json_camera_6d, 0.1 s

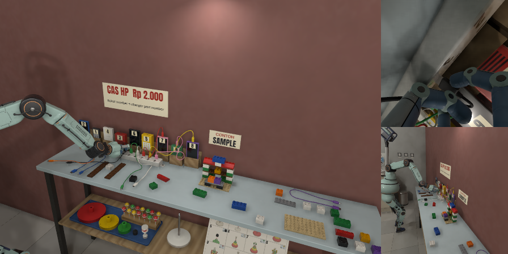R -394 138 1639, 38 9 92, 12 -99 4, 22, tips 0 23 100, 15 8 131, -15 7 131. Base. Camera 829, 4 -92 -39
{"arm": {"position": [-0.394, 0.138, 1.639], "rotation": [-0.915, -0.094, 0.392, 0.121, -0.992, 0.044], "gripper": 0.022, "thumb": [0.000, 0.023, 0.100], "index": [0.015, 0.008, 0.131], "middle": [-0.015, 0.007, 0.131]}, "base": [0.000, 0.000, 0.000]}

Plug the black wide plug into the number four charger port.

{"arm": {"position": [-0.395, 0.142, 1.639], "rotation": [-0.920, -0.086, 0.383, 0.153, -0.977, 0.149], "gripper": 0.008, "thumb": [0.000, 0.027, 0.093], "index": [0.008, 0.006, 0.128], "middle": [-0.007, 0.004, 0.126]}, "base": [0.000, 0.000, 0.000]}
